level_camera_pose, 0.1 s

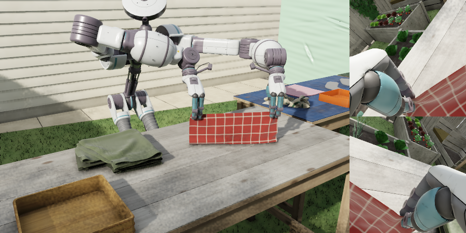R 88 437 1267, 0 100 -2, 9 -2 -100, 0, tips 19 49 155, 30 64 155, 6 63 156. L 417 440 1275, 0 100 0, 3 0 100, 0, tips 20 -47 154, 29 -65 155, 7 -62 155. Base. Camera 1383, -1 33 94, 100 2 0
R522609567500600498509498400000t500500500i500500500m500500500 L604610569500600500503500600000t500500500i500500500m500500500 B500500500

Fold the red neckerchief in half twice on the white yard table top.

R522608567500600499509499400000t506536485i499480490m501487494 L604609569500600500503500600000t505465485i500521490m499512494
